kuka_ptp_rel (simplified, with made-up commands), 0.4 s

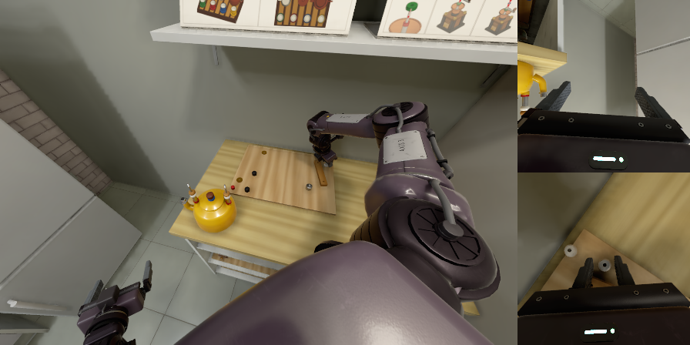R joints 91 66 -126 61 -63 -14 9, 425 -684 38, -9 -50 -86, -99 17 0, 35. L joints -42 10 -3 133 0 -28 0, 427 202 85, 88 -9 -47, 16 98 9, 110. Torso joints 798. Base. Head -35 48. Camera 118 -48 647, 55 -38 -74, -57 -82 0

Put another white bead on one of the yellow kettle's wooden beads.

R: PTP_REL {A1 -2.00, A2 -0.84, A3 0.02, A4 -0.98, A5 1.54, A6 0.56, A7 0.51}
